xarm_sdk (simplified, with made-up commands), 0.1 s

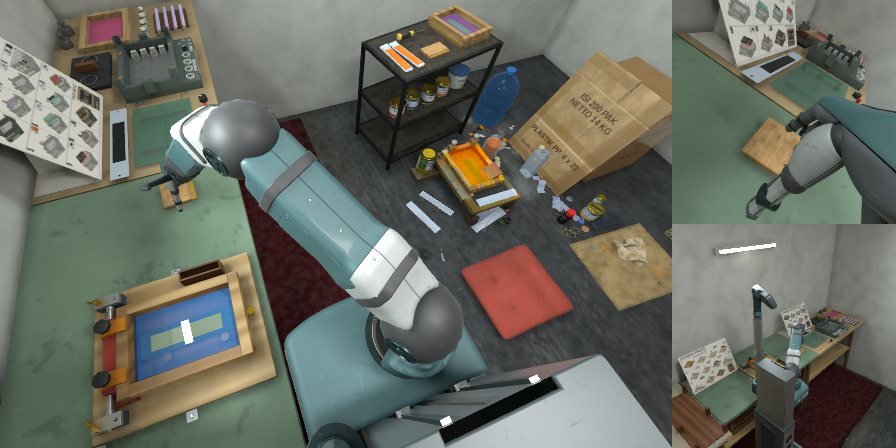R 648 392 48, -5 31 -95, 99 14 -1, 69, tips 15 -12 123, 15 101 125, 6 43 74. Base. Camera 3 150 766, 47 -18 -87, -35 -94 0
arm.set_servo_cartesian([648.0, 392.4, 47.9, -179.4, -18.4, 98.1])
arm.set_gripper_position(615)
arm.move_thumb(15.0, -12.2, 123.0)
arm.move_index(15.1, 101.3, 125.1)
arm.move_middle(6.4, 43.1, 74.2)
base.move(0.0, 0.0, 0.0)

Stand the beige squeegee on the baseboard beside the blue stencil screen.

arm.set_servo_cartesian([687.4, 374.3, 34.0, -179.9, -20.4, 93.7])
arm.set_gripper_position(617)
arm.move_thumb(14.8, -12.2, 123.0)
arm.move_index(15.0, 105.5, 123.3)
arm.move_middle(6.4, 43.1, 74.1)
base.move(0.1, 0.0, 0.0)
